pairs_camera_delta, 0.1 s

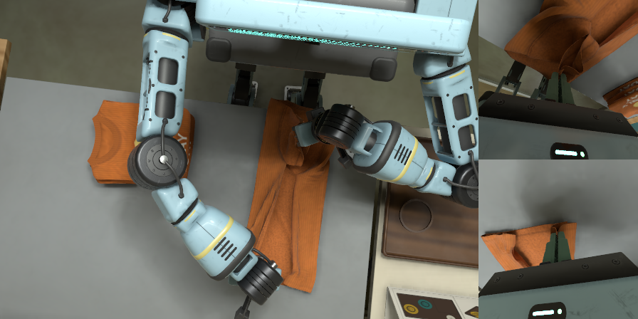R 26 272 1133, -7 15 99, -99 -15 -5, 3. L 160 -70 1127, -19 -3 98, -93 33 -17, 3. Base. Camera 2002, 0 -11 -99

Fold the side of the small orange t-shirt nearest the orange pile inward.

R: position x=+6 y=+2 z=+8 rotation rx=+0.0 ry=-0.9 rz=+0.6 grip=+3 | L: position x=+16 y=+5 z=+21 rotation rx=+1.0 ry=+0.0 rz=-4.0 grip=+3 | base forward=+0 left=+0 turn_left=+0.0
